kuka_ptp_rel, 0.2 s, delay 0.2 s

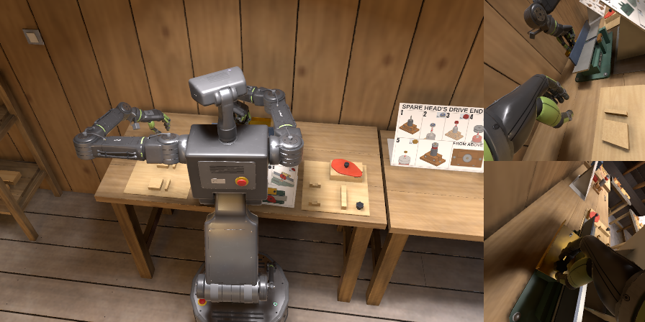R joints 86 -6 -95 59 77 -116 158, 501 -3 142, 0 5 -100, -9 -100 -5, 26, tips 15 26 124, 24 67 126, 6 66 126, -10 43 55, -22 42 51. L joints 73 91 -86 104 137 -48 -71, 402 352 168, 13 -23 -97, -48 84 -26, 24, tips 15 -27 124, 21 -66 126, 5 -66 125, -13 -67 121, -27 -68 110. Torso joints 468. Base. Camera -1079 -141 1501, 69 6 -72, 5 -100 -3

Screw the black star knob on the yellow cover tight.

R: PTP_REL {A1 0.56, A2 1.15, A3 -0.78, A4 3.59, A5 -1.50, A6 1.09, A7 -3.88}
R: GRIP(47.9)
R: SET_thumb({thumb_x 0.5, thumb_y -8.1, thumb_z 0.1})
R: SET_index({index_x 0.2, index_y 9.2, index_z -0.3})
R: SET_middle({middle_x -0.4, middle_y 10.4, middle_z -0.2})
R: SET_ring({ring_x 0.1, ring_y -2.7, ring_z 3.2})
R: SET_little({little_x 0.2, little_y -1.5, little_z 3.0})
L: PTP_REL {A1 0.01, A2 0.06, A3 0.01, A4 0.11, A5 -0.04, A6 0.03, A7 0.05}
L: GRIP(24.3)
